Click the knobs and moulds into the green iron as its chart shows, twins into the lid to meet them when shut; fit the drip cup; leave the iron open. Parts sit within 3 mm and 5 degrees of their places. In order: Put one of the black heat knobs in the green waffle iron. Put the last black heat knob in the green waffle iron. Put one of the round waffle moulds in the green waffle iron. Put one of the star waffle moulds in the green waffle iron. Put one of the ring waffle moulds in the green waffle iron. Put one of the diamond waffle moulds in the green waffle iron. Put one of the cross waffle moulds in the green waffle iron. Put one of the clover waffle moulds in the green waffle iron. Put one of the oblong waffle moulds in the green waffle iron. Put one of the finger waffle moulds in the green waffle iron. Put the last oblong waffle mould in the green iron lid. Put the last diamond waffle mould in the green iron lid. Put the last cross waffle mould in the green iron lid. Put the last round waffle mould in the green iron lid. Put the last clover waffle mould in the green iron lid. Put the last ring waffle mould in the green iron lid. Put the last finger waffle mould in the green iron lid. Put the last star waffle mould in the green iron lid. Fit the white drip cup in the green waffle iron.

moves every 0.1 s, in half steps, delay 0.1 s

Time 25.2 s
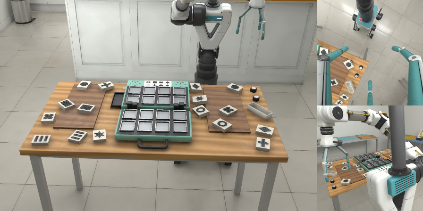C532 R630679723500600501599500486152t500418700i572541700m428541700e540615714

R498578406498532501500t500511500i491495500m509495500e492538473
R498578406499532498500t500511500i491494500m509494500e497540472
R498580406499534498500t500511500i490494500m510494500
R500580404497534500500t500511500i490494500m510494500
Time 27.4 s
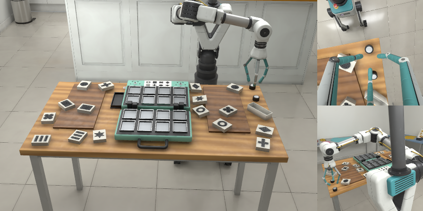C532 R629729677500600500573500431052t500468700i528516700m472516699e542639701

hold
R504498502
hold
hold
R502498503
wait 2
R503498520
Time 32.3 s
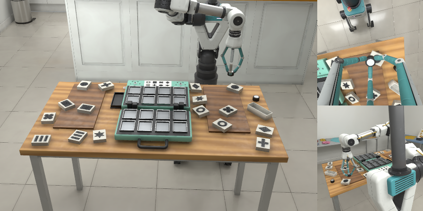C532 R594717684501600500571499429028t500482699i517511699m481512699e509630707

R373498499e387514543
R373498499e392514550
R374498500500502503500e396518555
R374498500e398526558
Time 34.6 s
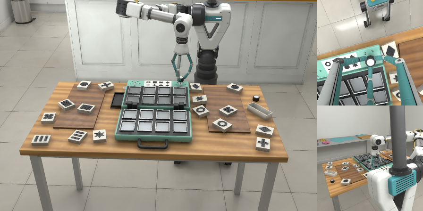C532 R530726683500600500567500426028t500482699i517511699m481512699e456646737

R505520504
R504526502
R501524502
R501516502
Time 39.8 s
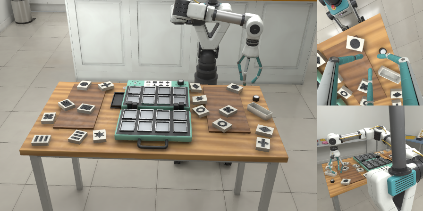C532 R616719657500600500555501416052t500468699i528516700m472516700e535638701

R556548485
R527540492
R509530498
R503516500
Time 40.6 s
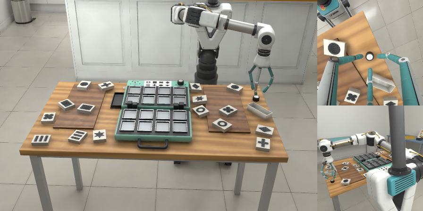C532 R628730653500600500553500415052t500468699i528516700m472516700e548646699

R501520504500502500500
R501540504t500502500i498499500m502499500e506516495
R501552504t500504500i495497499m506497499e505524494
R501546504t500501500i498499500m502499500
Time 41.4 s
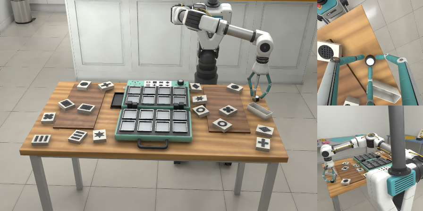C532 R628740654500600500552500415042t500471699i523513699m476514699e548650698

Rt500504501i497498501
R501500502t500505500i496498500m504497500
Rt500506500i495497500m505497500
Rt500506500i495497500m505497500
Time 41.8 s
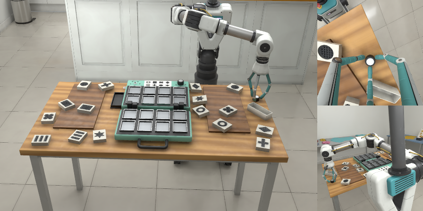C532 R628740654500600500552500415036t500475700i521512700m479512700e548650698

Rt500505500i496498500m504498500
Rt500504498i495497498m505497498
Rt500509496i487493495m513493495
Rt500515495i480488492m520488492
Rt500516495i479488492m521488492
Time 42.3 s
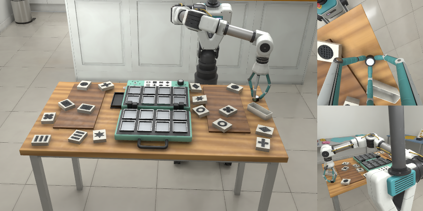C532 R628740654500600500552500415030t500479699i518511699m481511699e548650698

Ri479488492m521488492
hold
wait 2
R501480502
R498458504
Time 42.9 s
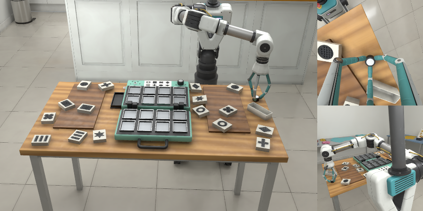C532 R628740654500600500552500415028t500480698i518510699m482511699e548650698

R484428505
R463410511e466450508
R433410514500502500500
R407422521
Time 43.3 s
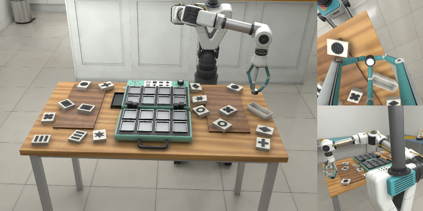C532 R624727655500600500552500415028t500480698i518510699m482511699e544645699

R388446525
R377466526501502502500e379470517
R373484529e379478520
R372490527e384484526
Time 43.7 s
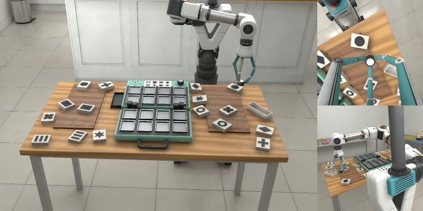C532 R603718659500600499551499414028t500480698i518510699m482511699e525636702

R373496529e383496529
R374498526501502502500
R374498526e388506541
R372500527e386508549
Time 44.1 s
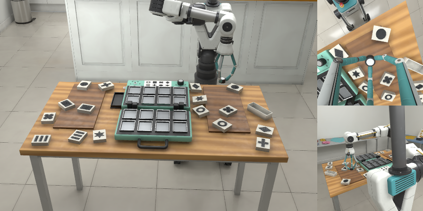C532 R580718663500600500550499414028t500480698i518510699m482511699e502634708

R374500526501502502500e392512553
R375494528e395510560
R375498530e402514563
R372500527501502502500
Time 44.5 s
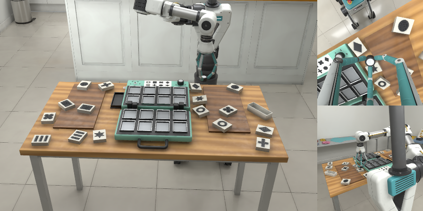C532 R556718668500600499549499413028t500480698i518510699m482511699e482635717

R374498526
R372498527
R374498526e418532578
R372498527501502502500e423530584
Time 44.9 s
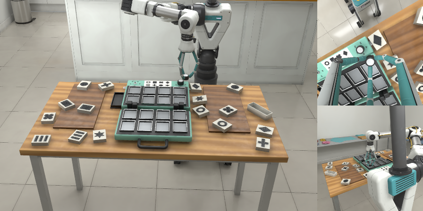C532 R533718673500600500549500413028t500480698i518510699m482511699e464639731

R375496528
R375496528
R374498526500502503500
R374498526
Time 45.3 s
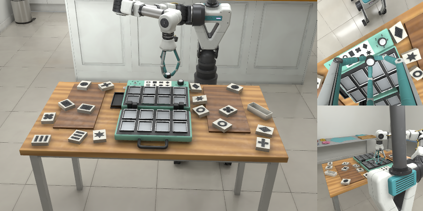C532 R509718677501600500548500412028t500480698i518510699m482511699e451645746

R372500527e455542582
R373500529500502500500t500514496i478489491m522487491
R375506528
R381514526
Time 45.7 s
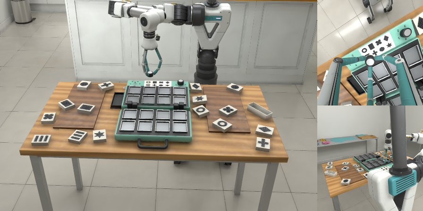C532 R486718682501600500547499412028t500480698i517511699m482510699e442654761

R403526521501502502500
R431532515
R463528508
R485520504500500503500i480488492m523488491
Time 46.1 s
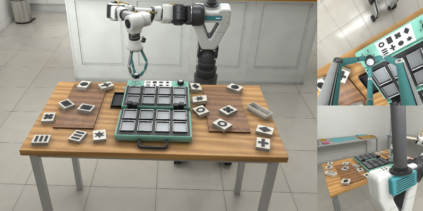C532 R469723685501600500546500411028t500480698i517511699m481510699e438661771

R498510501
R504504502
R504502502
hold
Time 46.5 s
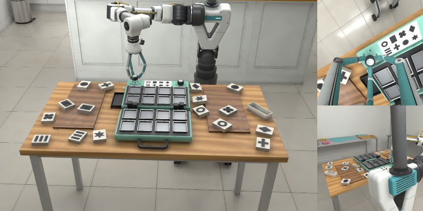C532 R468726685500600500546500411028t500480698i517510699m482511699e438663772

R502500503
hold
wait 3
R503510500
R503520500
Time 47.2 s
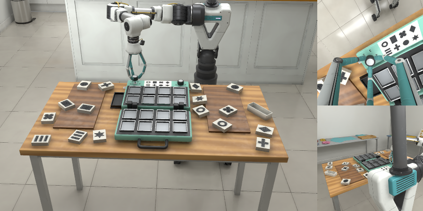C532 R468726686500600500546500411028t500480698i517510699m482511699e438663772

R503526500
R501522502
R502516503
hold
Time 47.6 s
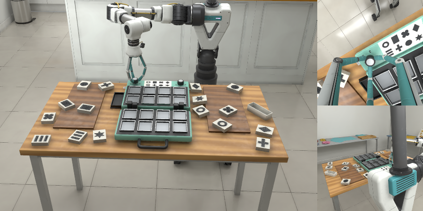C532 R468731685500600500546500411028t500480698i518510699m482511699e438664772

R503502500
hold
hold
R501502502t500525492i466483485m534481484
R501504502t500539483i450474471m549472470
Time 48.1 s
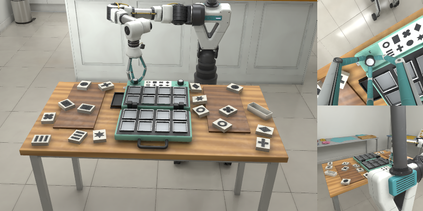C532 R468732685500600500546500411028t500479699i518510699m482510699e438664772

R501510502t500540482i449473469m551471469
R501518502
R501528502t500539483m551470469
R501536502i449473470m550470469
R501536502t500541482i450472471m550471471
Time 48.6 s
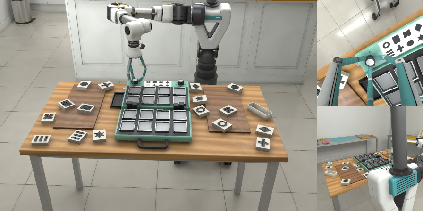C532 R468732685500600499546499411027t500480698i517509698m483510698e438665773

hold
hold
R501516502
R501502502t500532488i461479481m539477481e500494500
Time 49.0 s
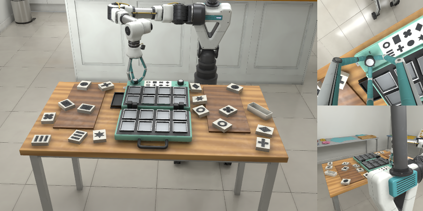C532 R468733685499600499546499411027t500479697i517509698m483510698e438665773

R501500502t500511497i486492496m514492496
Rt500499500i500500501m500500501
Rt500499500i501500500m499501500
Rt500498500i501500500m499501500
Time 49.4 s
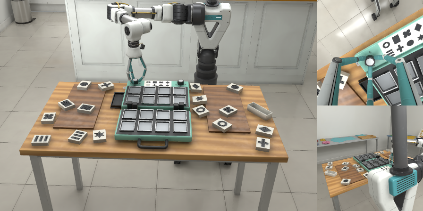C532 R468732685500600500546500411029t500478698i519509699m482510698e438664772

Rt500499500i501501500m498501500
Rt500497500i501501500m497501500
Ri501501499
Rt500499500
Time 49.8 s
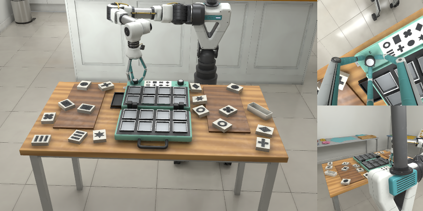C532 R468733685500600500546500411035t500475698i521510699m479512699e438664773

Rt500500501i503502500m498501500
R501492502t500498501i503503501m497502500
R501478502500502500500i503503501m497502501
R494460502500504500500t500496501i503503501m497502501
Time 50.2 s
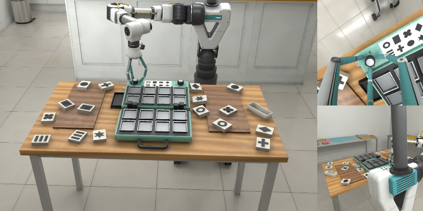C532 R468732685500600500546500411042t500473699i524513699m476514699e438664773

R470442503500512500500t500494501i505503501m496502501
R442432504500522500500t500496500i503502500m498501500
R410440504500530500500t500493500i506504500m494503500
R391456505500532500500t500498500i502501500m498501500
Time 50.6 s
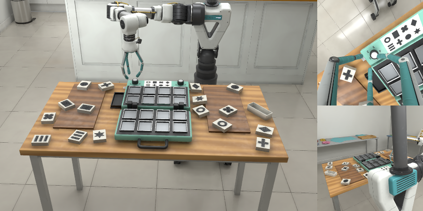C532 R461722686500600500538500407052t500467699i528516699m472516700e438663774

R378474505501534502500t500494500i506503500m494504500
R374486506501534502500t500498500i502501500m497502500
R372492504500534503500t500493500i507504500m493504500
R374496506500534503500t500493500i506504500m494504500
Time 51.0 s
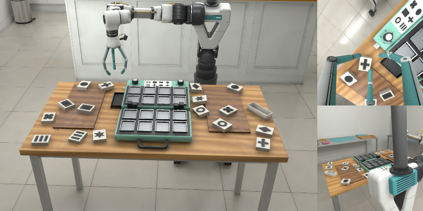C532 R439718686501600500518500402064t500462699i533519699m467519700e437664777

R374500506500534503500m495503500
R375504505498532501500
R377512504500532503500
R384520506500532503500
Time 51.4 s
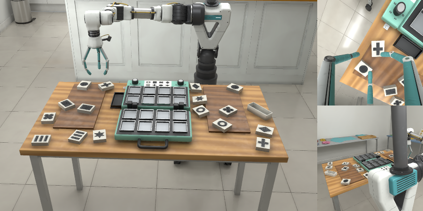C532 R415719687501600500497500400077t500455699i539522699m461523700e437665776

R408532505500528503500
R437538503500522503500
R468536504
R490524503498506501500
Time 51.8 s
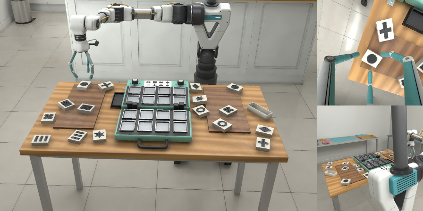C532 R399725687500600500480500402077t500455699i539522699m461523700e438665771

R501514502
hold
R504502502
hold
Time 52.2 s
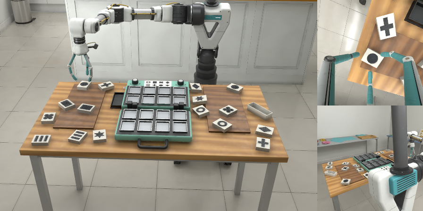C532 R398728687500600500479500402077t500455699i539522699m461523700e438665771

hold
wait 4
R504494502
hold
hold
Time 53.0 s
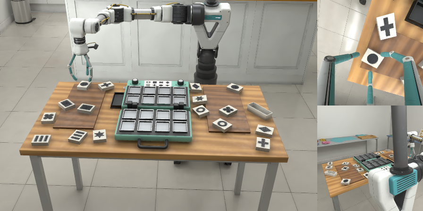C532 R398728687500600500479500402077t500455699i539522699m461523700e438666772

R502496503
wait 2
R502518503
R502538503t500502500i499499500m501499500
R502552503t500505499i494496499m506496499
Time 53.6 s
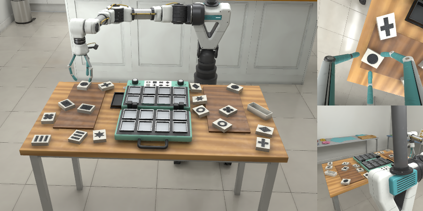C532 R398730687500600500479500402077t500455699i539522699m461523700e438666772

R504546502500500500500t500502500i499499500m501499500
R504528502
R504510502
R502500503
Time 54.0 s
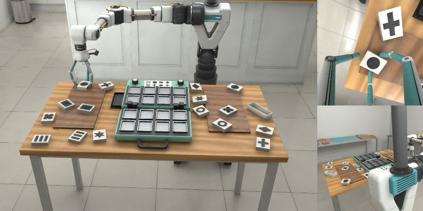C532 R398738687500600500479500402072t500457699i537521699m463521699e438668772

Rt500503500i497499500m503499500
Rt500508500i493496500m508496500
R504498502t500502500i498499500m502499500
Rt500507499i491495499m509495499
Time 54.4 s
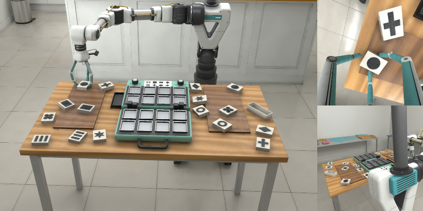C532 R398738687500600500479500402064t500463699i534519699m467519700e438668772

Rt500511497i484491496m516491496
Rt500516497i479488495m521488495
Rm520490495
Rt500509498i479492495m520491495
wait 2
Rm521492495
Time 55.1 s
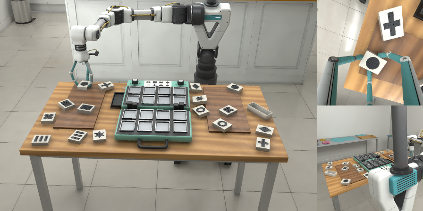C532 R399738687500600500479500402055t500470698i532516699m468516699e438668773

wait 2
R504478502
R507456500
R524426492500498500500
R545408483501496502500
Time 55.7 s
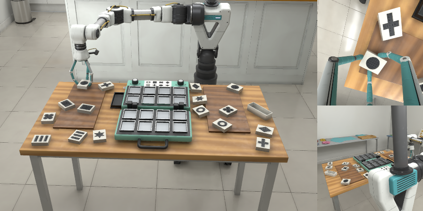C532 R399735687500600500479500402055t500470698i532516699m468516699e438667772

R575412470501494502500
R597428459e508474471
R612452452500496500500
R620468449500496500500
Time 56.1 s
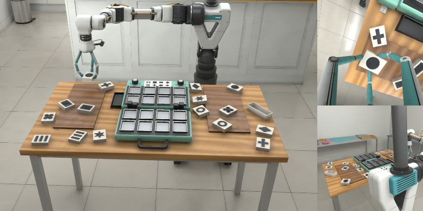C532 R410721682499600500482500402055t500470698i532516699m468516699e438664770

R622484449499494498500
R624492445500494497500
R624496445500494497500i479493495m522493495
R624496445e521480446
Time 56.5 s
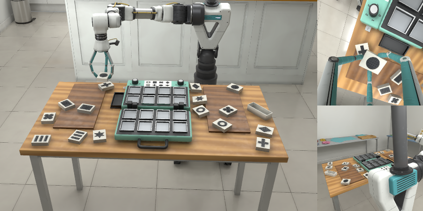C532 R431718672500600500485500401055t500470698i532516699m468516699e440661763

R624496448500496500500e525480443
R624494448500494500500e527480444
R624496448499494498500e531484436
R623496446499494498500e536482435
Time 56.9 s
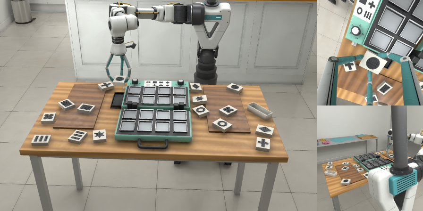C532 R453718662500600501488501401055t500470697i532516699m469517699e445657753

R623494446
R624494448499496498500
R624498448500494500500
R623500446e557486426
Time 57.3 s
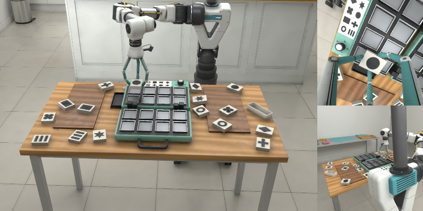C532 R475718652500600500490500400055t500470697i532516699m469517699e452654741

R623500446497494500500i478493495
R618504450
R600512459499496498500
R576518467500496500500
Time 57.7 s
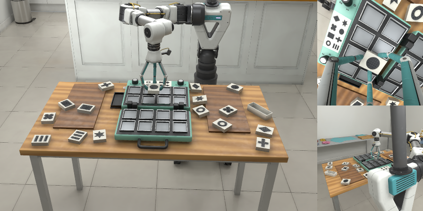C532 R497719642500600500494500400055t500470697i532516699m469517699e462652727

R544518482
R521516494
R506510501
hold
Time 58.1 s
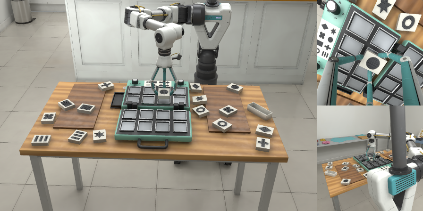C532 R507722637500600501496501400055t500470697i532516699m469517699e468653721

R501502502499500498500t500507499i477494495m522493495
hold
hold
Rm523494495
